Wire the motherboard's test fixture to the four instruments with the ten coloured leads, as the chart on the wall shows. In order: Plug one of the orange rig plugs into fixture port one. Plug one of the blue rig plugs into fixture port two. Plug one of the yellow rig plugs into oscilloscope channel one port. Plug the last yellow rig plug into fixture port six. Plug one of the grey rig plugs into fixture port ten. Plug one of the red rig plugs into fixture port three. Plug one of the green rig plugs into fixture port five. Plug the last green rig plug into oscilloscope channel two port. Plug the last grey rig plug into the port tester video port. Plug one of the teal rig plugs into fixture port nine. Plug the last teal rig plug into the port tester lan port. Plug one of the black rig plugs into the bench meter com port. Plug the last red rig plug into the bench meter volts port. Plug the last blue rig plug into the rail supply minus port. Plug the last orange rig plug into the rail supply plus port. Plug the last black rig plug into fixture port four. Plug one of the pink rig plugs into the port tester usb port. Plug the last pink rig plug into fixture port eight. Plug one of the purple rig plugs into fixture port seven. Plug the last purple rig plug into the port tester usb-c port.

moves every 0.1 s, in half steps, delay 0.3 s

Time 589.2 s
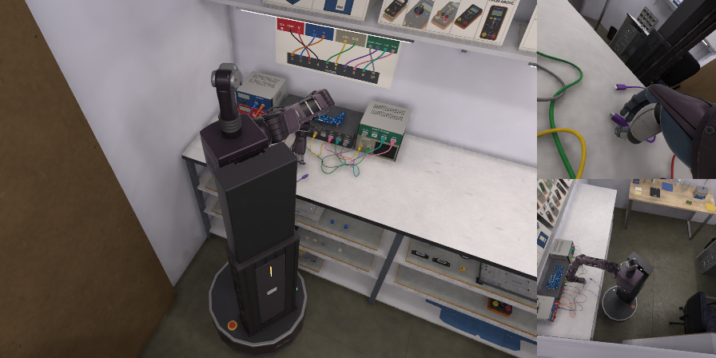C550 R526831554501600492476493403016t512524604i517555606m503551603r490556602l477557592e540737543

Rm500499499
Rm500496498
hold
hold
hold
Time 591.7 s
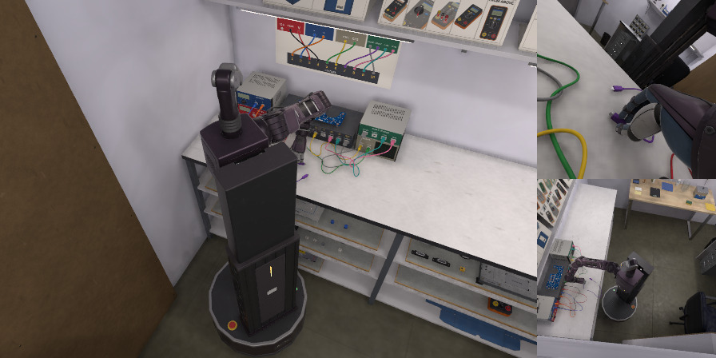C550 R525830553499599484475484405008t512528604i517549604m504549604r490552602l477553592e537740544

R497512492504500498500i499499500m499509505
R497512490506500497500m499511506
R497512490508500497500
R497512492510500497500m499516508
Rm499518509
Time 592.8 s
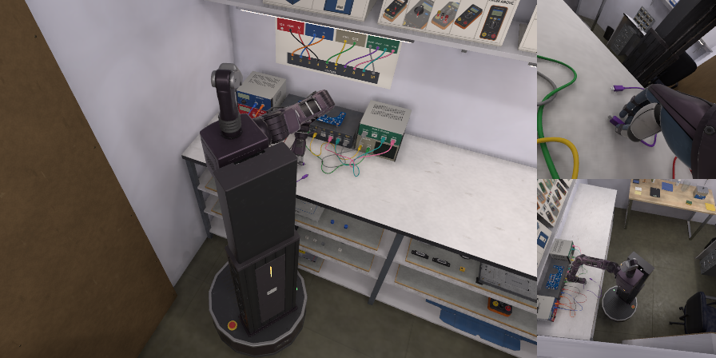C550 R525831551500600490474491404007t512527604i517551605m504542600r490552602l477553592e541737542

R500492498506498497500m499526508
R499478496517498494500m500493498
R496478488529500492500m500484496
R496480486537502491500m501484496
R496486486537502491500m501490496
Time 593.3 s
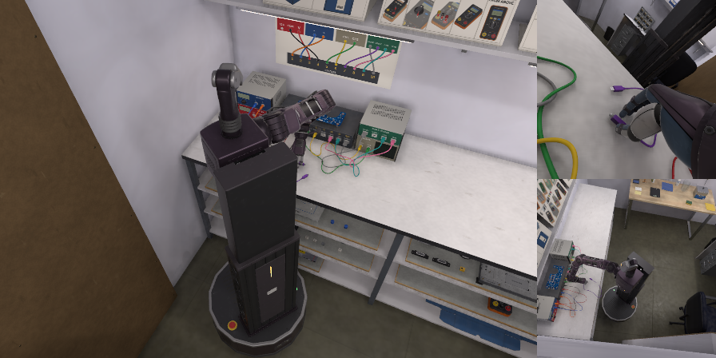C550 R525831551501600491475492404021t512528604i517551605m503571611r490552602l477553592e542736542

R496492486533500492500
R495496491525500493500
hold
R498500498504500499500
hold
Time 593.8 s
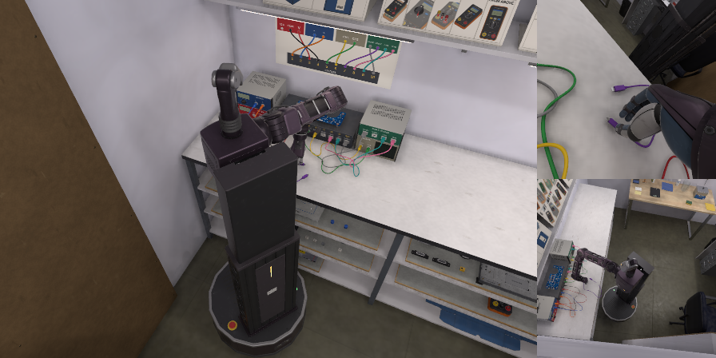C550 R525827550509598519475520405011t512528604i517551605m504552606r490552602l477553592e551728535

hold
R497506494500506500500
R495514491500512500500
R495518493
R496516497
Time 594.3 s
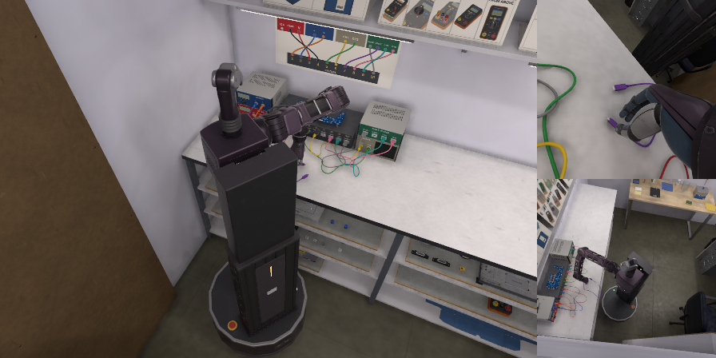C550 R525827549510596524475526407011t512528604i517551605m504551605r490552602l477553592e552727533

R498512498
R500508500
R500504502
R501502504
R499500506
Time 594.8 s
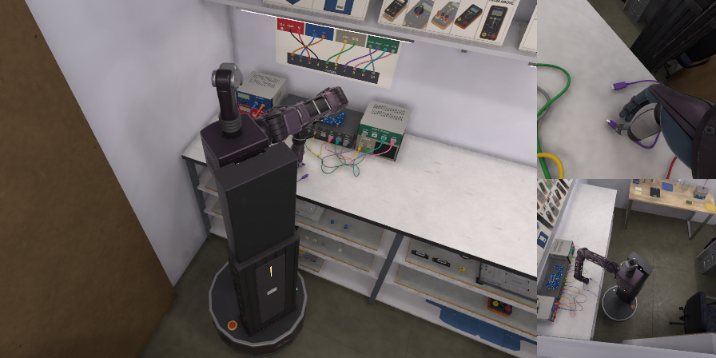C550 R524830548511597524470526408011t512528604i517551605m504551605r490552602l477553592e551728534

R501500508
R501502510
R501504508
R501504506t501500501
R501504506
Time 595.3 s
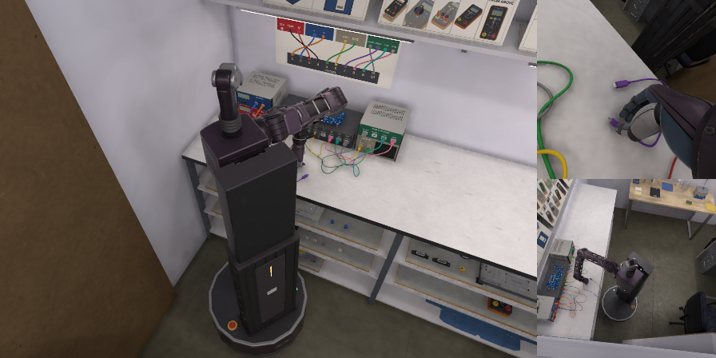C550 R525831549511597524470526408011t512528604i517551605m504551605r490552602l477553592e551729535

R501504506
R501504506
hold
Rt500501499
hold
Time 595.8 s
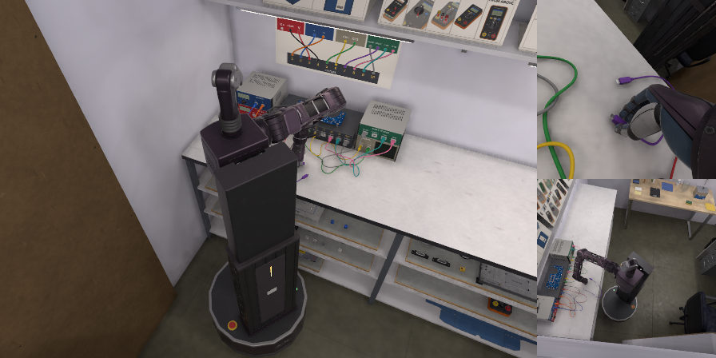C550 R525832552511597524470526408012t513527605i517551605m504551605r490552602l477553592e550730536

hold
Ri501499500
Rt500502500
R498500500498500500500
R500500502488500504500
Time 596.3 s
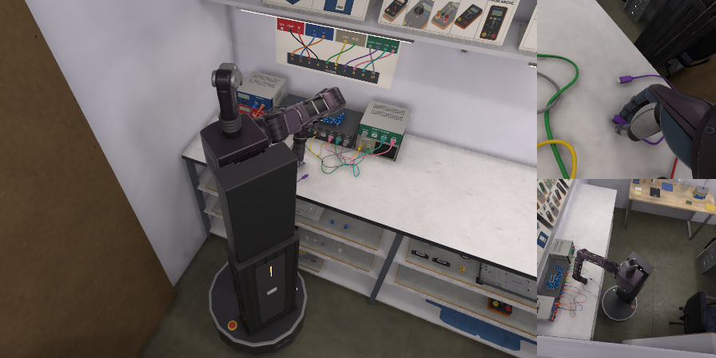C550 R525832552511597524470526408012t513527605i517551606m504551605r490552602l477553592e549730536

R501500504477502507500t500502499i500500499
R501502506467502510500e469520524
R501502506465502511500t500502499
R499502506469500510500i499499500
R499502504475500507500i499501500r500496500l500497500
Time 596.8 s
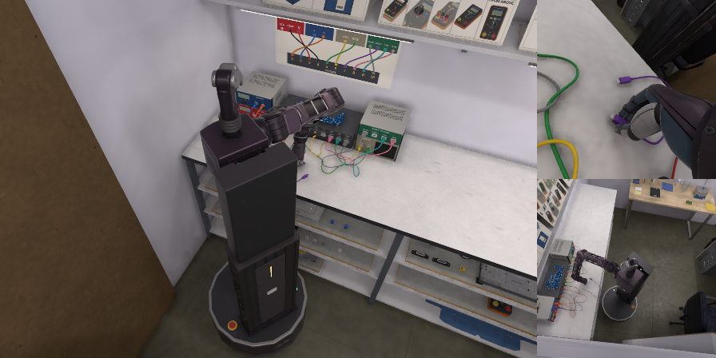C550 R526832552509598516469518407012t513527605i518551605m504551605r490552602l477553592e548731537

R498500500484500504500t500506498i499498499m500498499r500495500l500495500
R498500500t501510497i500496499m500497499
Rt501512496i500493498m500496498
Rt501514496i500492498m500495498
R500500498500500500500t501512496
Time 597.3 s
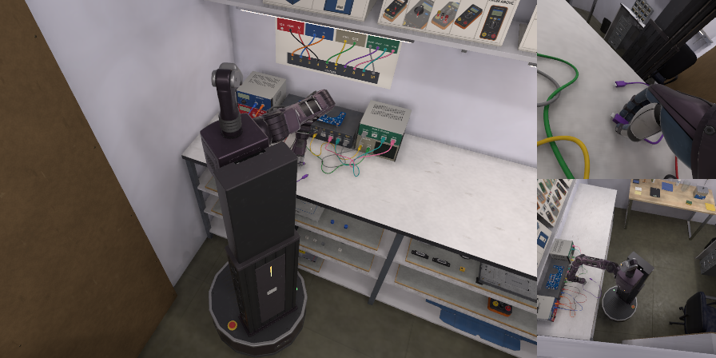C550 R526833553501600493468493405011t513528604i517552605m504552605r490549602l477550592e540737542

hold
Rt501509497i500495498
Rt502516494i499491497m500494498r500499500
Rt503522490i499488495m500492497
hold
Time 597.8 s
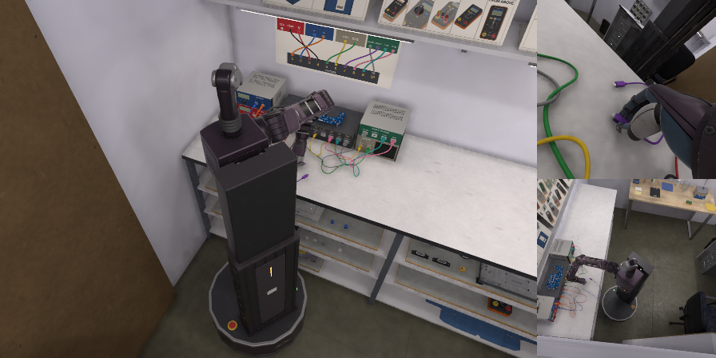C550 R526833553501600492468493405009t513530604i518551605m504551605r490547602l477548592e540738542

hold
hold
Rl500499500
hold
hold
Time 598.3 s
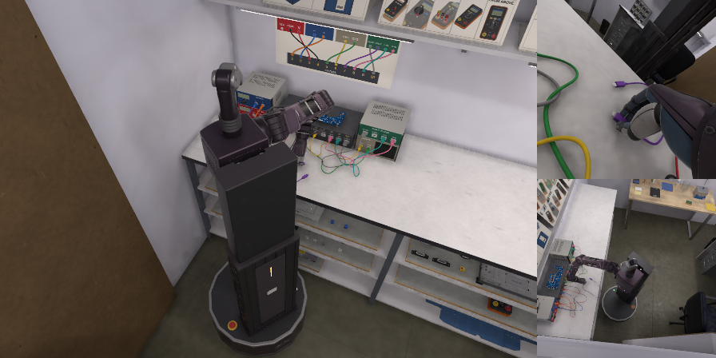C550 R526833553501600492468493405008t513531603i517552605m503551605r490546602l477548592e540738542

R500480502504504503500
R507458507507504509500
R519438526516498512500
R532434542524484511500
R544438559533460506500
R553450566534436500500
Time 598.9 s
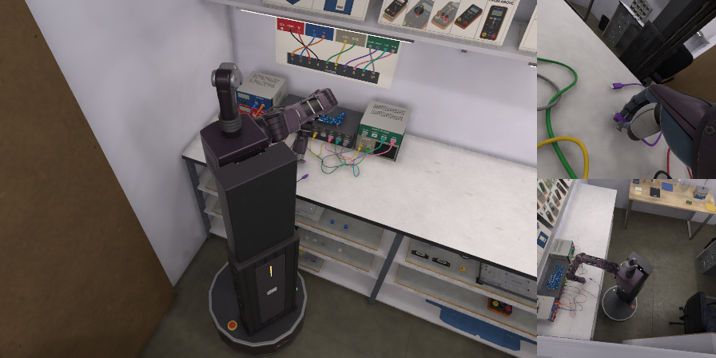C550 R527828554497600496467495406008t513532603i517552605m503551605r490546602l477547592e543735541

R550464562529422494500
R543478549519416490500
R533490534510414485500
R527498523502412482500
R520508512493414479500
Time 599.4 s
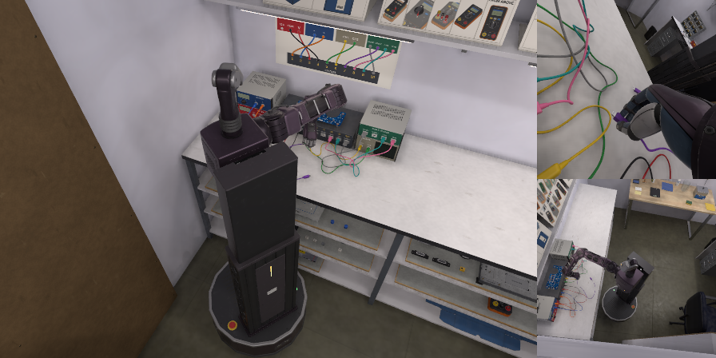C550 R538816569491598517511518402008t513532603i517552605m503551605r490546602l477547592e550726536

R514516502487416477500
R508522499485428478500e477512521
R504528498485442480500
R502530504488464481500
R503532506492482483500
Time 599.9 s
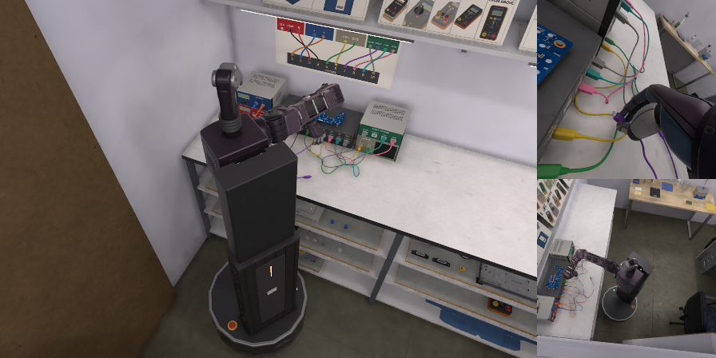C550 R544817573496600509575509435008t513532603i517552605m503551605r490546602l477547592e548727538

R502520504496494488500
R500508500
R500500498
hold
hold
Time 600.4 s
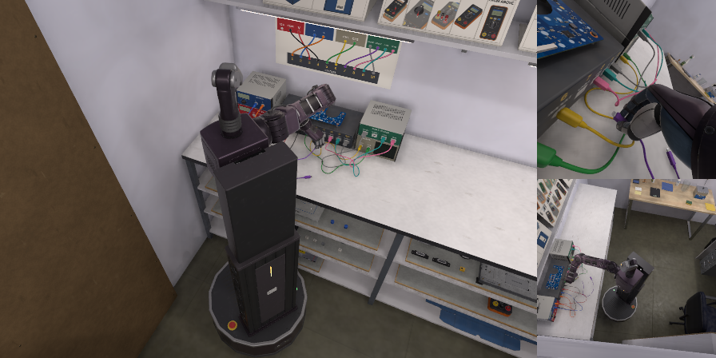C550 R546823574508600501588494453008t513532603i517552605m503551605r490546602l477547592e541732544

R504498514
R512498529
R518500544
R520500548
R518498546
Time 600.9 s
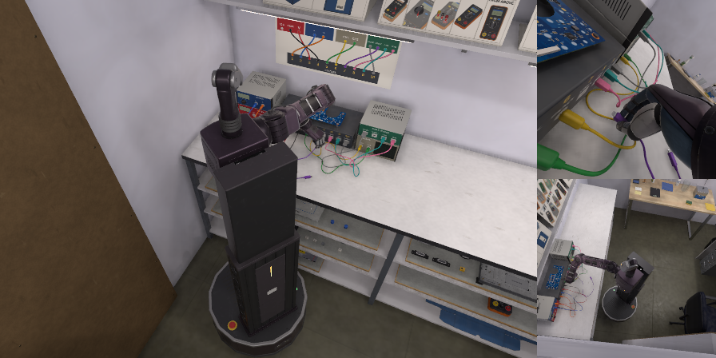C550 R546823575508600501588494453008t513532603i517552605m503551605r490546602l477547592e541732544

R515498536
R509498525
R506498515
R503498510
R503498506502500498500
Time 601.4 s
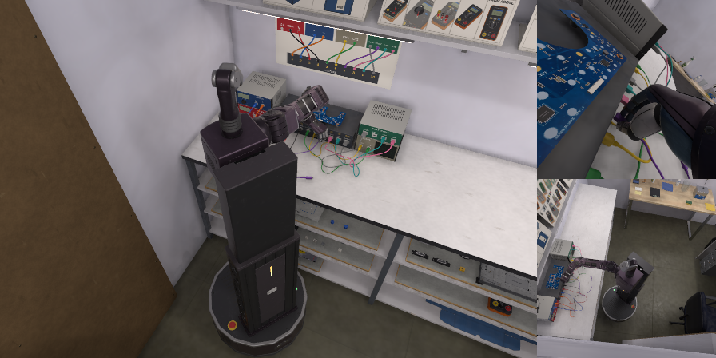C550 R551824586508600501588494453008t513532603i517552605m503551605r490546602l477547592e535735547

R502498504
hold
hold
hold
hold
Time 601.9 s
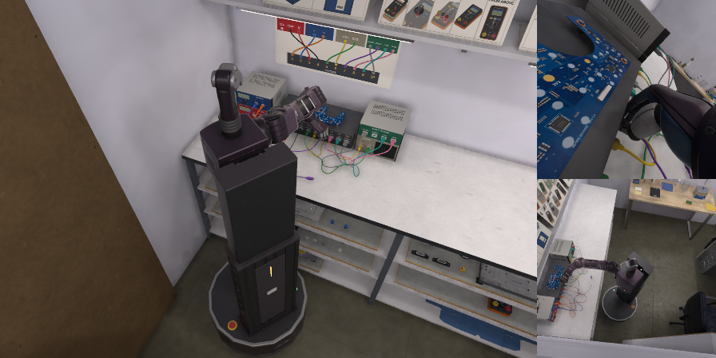C550 R552824587508600501588493453008t513532603i517552605m503551605r490546602l477547592e533737548

hold
hold
R498498500
R498496500
hold
R498494500
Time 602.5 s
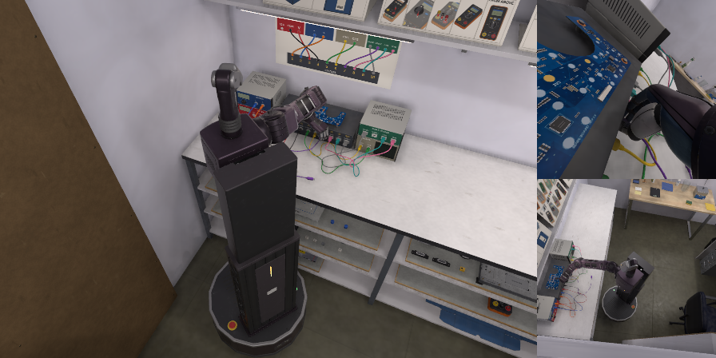C550 R552824587508600501588493453008t513532603i517552605m503551605r490546602l477547592e533737548

R498494500
hold
R498496500
hold
hold
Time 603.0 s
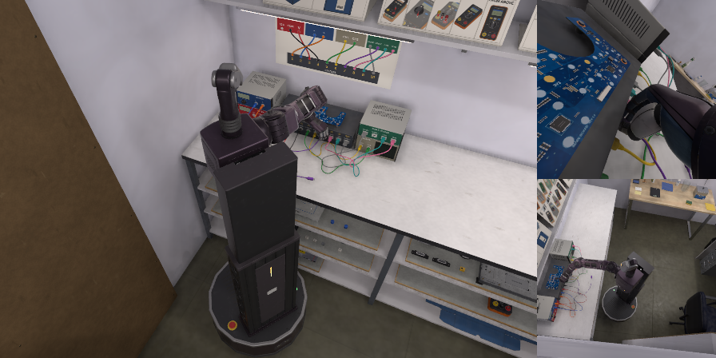C550 R552823587508600501588493453008t513532603i517552605m503551605r490546602l477547592e533736548

hold
R498496500
R498494500
hold
R498494500
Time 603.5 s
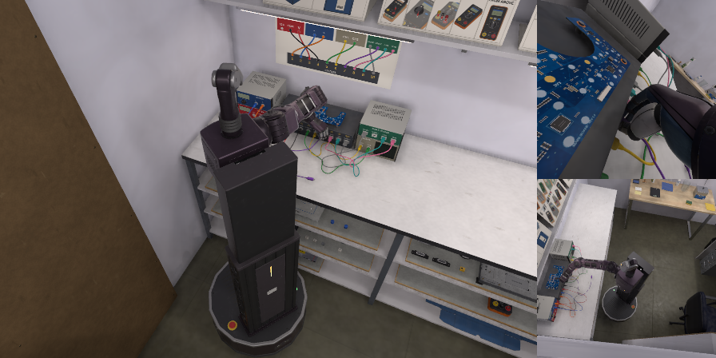C550 R552823587508600501588493453008t513532603i517552605m503551605r490545602l477547592e533736548

R498494500
hold
R498496500
hold
hold
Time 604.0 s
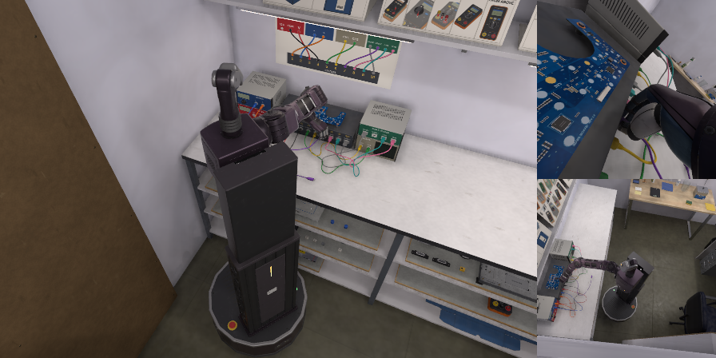C550 R552823588508600501588493453007t514532603i517552605m503551605r490546602l477547592e534736548

R500500500
R500502500
R502504500
R502506500
R502506500
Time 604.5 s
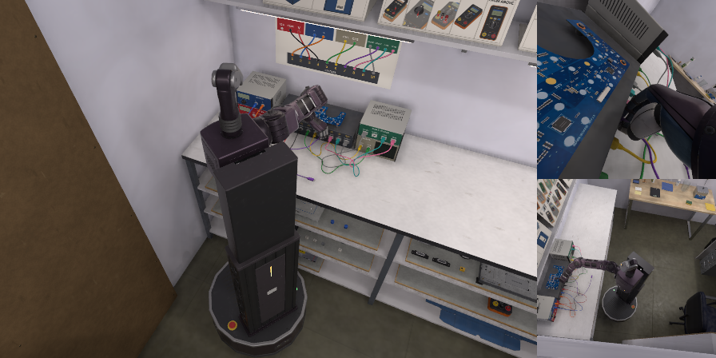C550 R552823588508600501588493453007t514532603i517552605m503551605r490546602l477547592e534736548

R502504500
R502502500
hold
hold
R500498498
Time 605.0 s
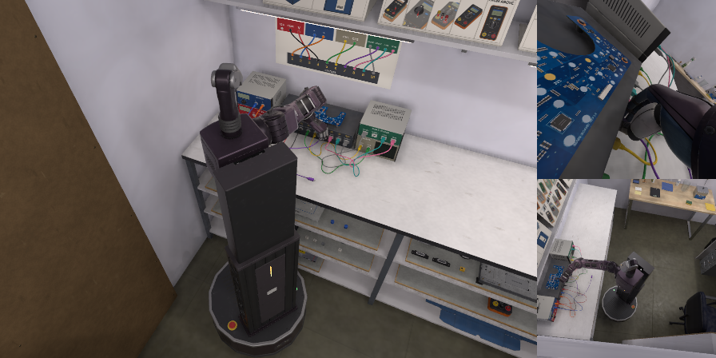C550 R552824587508600501588493453007t513532603i517552605m503551605r490546602l477547592e533737548

R498498496
R495498495
R495498491
R492496485
R491496479
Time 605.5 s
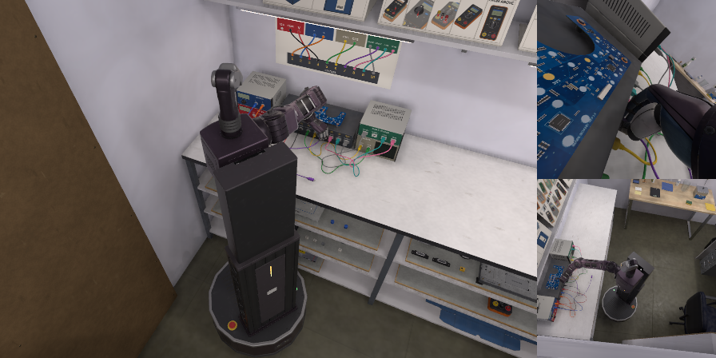C550 R552824587508600502588493453007t513532603i517552605m503551605r490546602l477547592e533737548

R491496477
R491498481
R494498489
hold
hold
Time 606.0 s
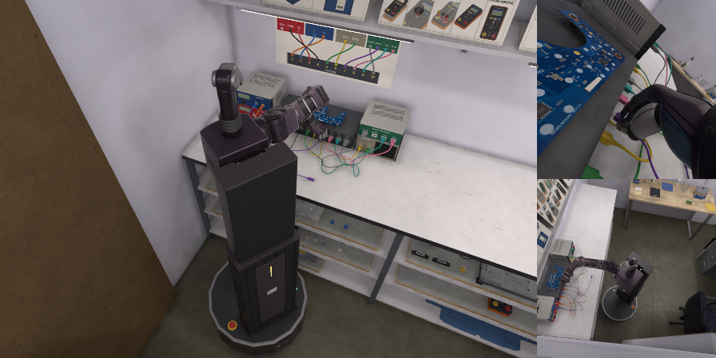C550 R550824584509600502588493453007t514532603i517552605m503551605r490546602l477547592e536735547

R504498512502496498500
R507498523503494496500
R507498523
R506498513502498498500
R505498507
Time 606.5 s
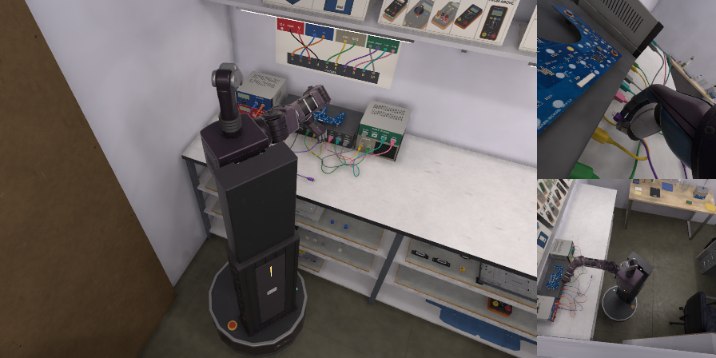C550 R550823583509600502588493453007t514532603i517552605m503551605r490546602l477547592e536735547

R503498506
hold
R501500504
R501500504
hold
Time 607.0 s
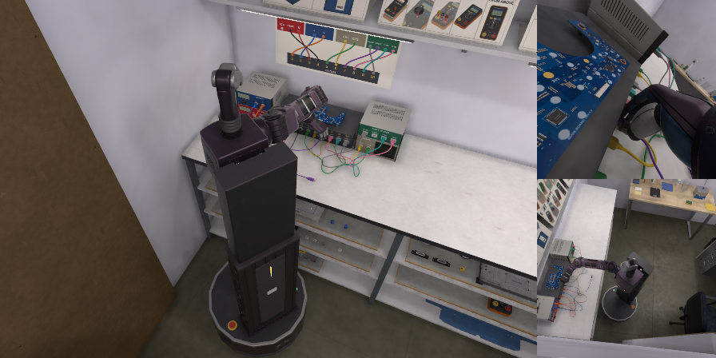C550 R552823587511599503589492455007t513532603i517552605m503551605r490546602l477547592e534736548

hold
R498498498
R497498492
R497500492498502502500
R499502494495502505500
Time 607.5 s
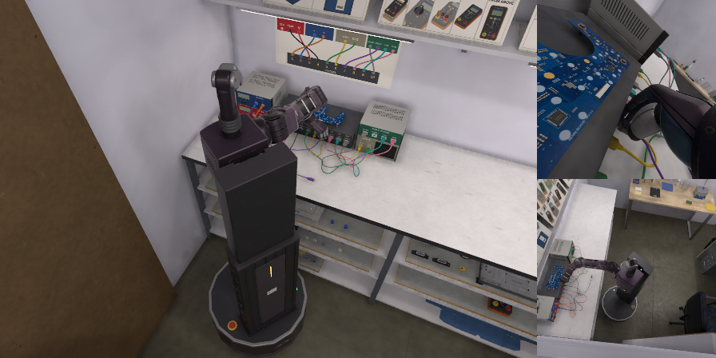C550 R552823587511599503589492455008t513532603i517552605m503551605r490546602l477547592e534736548

R502502498
R502500502
R501498504
R501498504
R502500504
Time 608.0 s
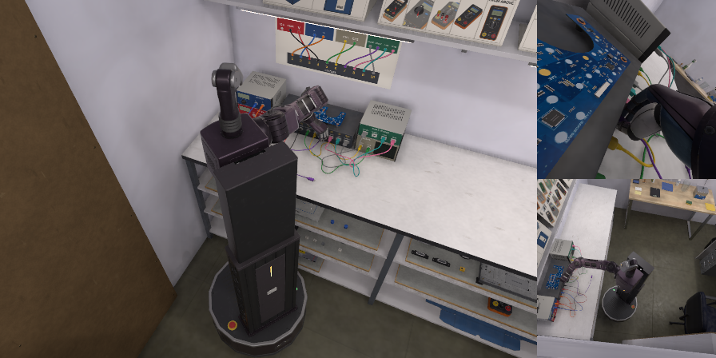C550 R552824586509600501589493455007t514532603i517552605m503551605r490546602l477547592e534736547

R503500506
hold
hold
hold
R498498498
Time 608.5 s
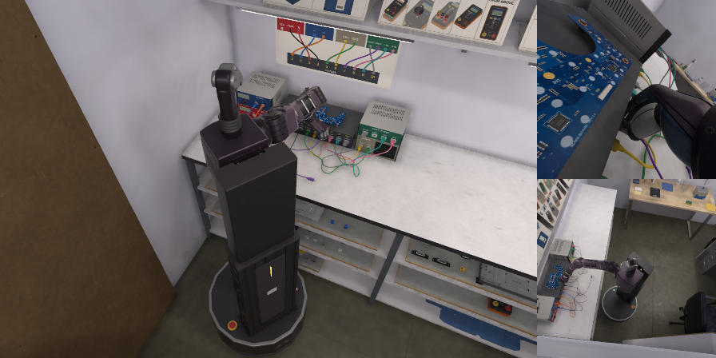C550 R552824587509600501589493455007t513532603i517552605m503551605r490546602l477547592e533737548

R495498493
R497500492
R499502492
R499502496
R500502500
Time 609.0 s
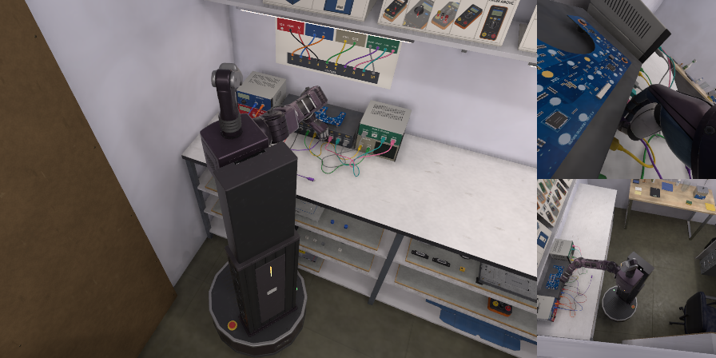C550 R552824587509600501589493455007t514532603i517552605m503551605r490546602l477547592e534736548

R501500504
R501498504500502500500
R502498504
R503498506
hold
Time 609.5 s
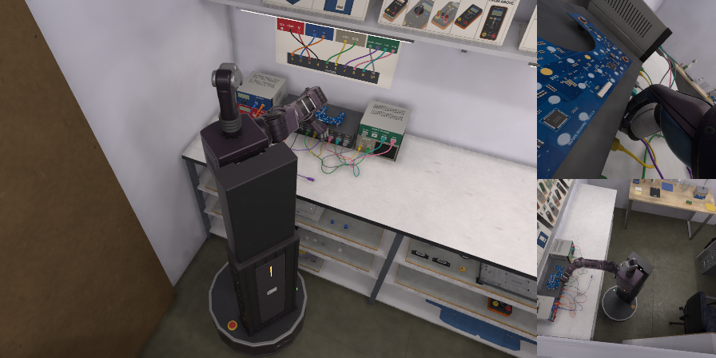C550 R552825587509600501589493455007t513532603i517552605m503551605r490546602l477547592e534737548

hold
hold
R498498498
R495498495
R495496493
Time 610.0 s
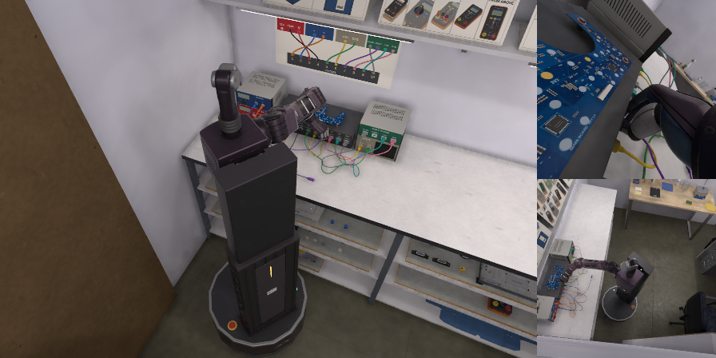C550 R553824587508600501589493454008t512532603i517552605m503552605r490546602l477547592e533737548

R495494495
R498494498
R498496502
R501498504
R501500504
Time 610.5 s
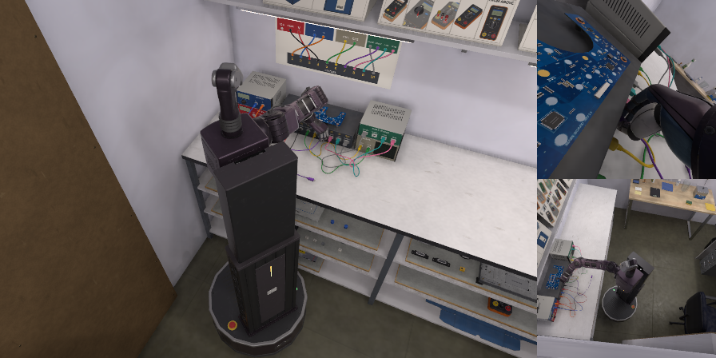C550 R552824586509600501589493454008t514532603i517552605m503551605r490546602l477547592e534736547

R502500504
R502500504
R501498504
hold
hold
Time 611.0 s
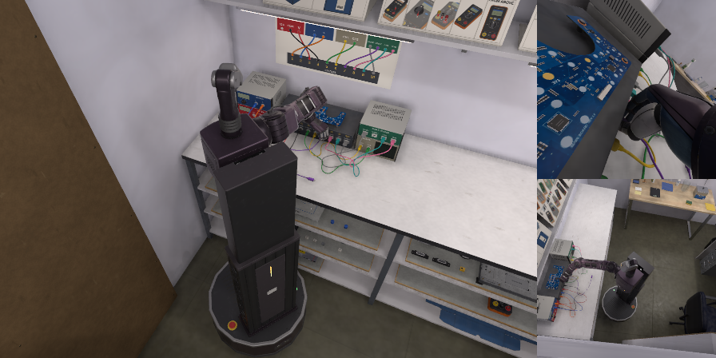C550 R552824587509600501589493454008t513532603i517552605m503551605r490546602l477547592e533737548

hold
R502500504
R505500505
R505500507
R505500509
R506500511
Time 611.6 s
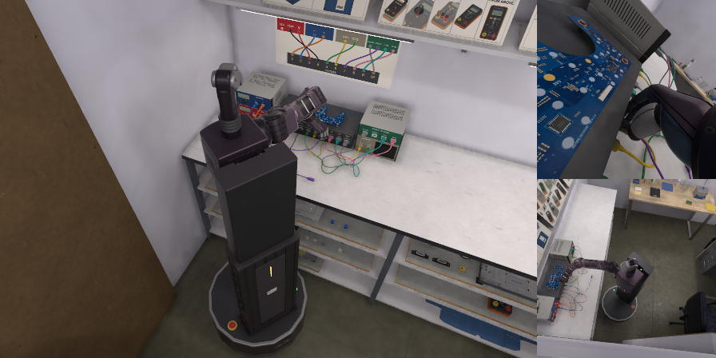C550 R552824587509600501588493454007t513532603i517552605m503551605r490546602l477547592e533737548

R506500513
R506500511
R505500509
hold
hold
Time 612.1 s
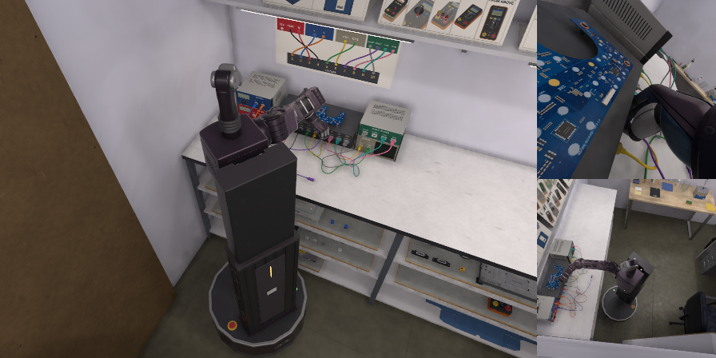C550 R553824588508600500588493454008t510532603i517552605m503552606r490547602l477547592e532738548

hold
R499500506502506500500
R495500505500512500500
R497498506496508502500
R501496508491498505500
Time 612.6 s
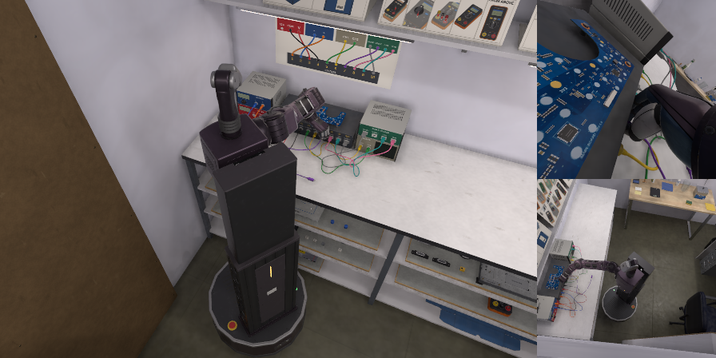C550 R553824589508600500588493454008t509532603i517551605m503552606r490547602l477547592e532738548

R505496507493488505500
R507498505498482500500
R509500505508484497500
R507504505513488494500
R505506507515496494500
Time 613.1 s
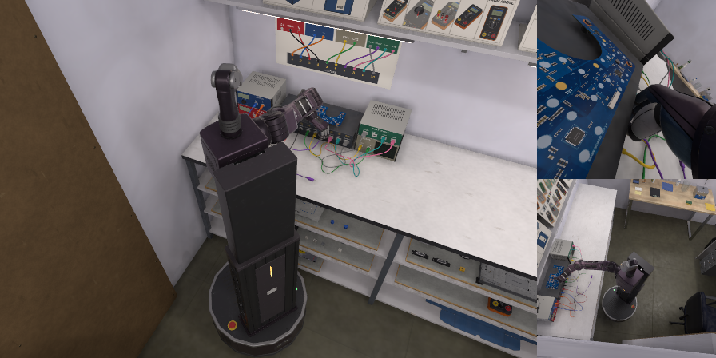C550 R553823589506600495588493454008t509532603i517552605m503552606r490546602l477547592e530739549

R501506508515504494500
R499504510510512497500
R497502510504516499500
R497500510496514502500
R497498510491510505500
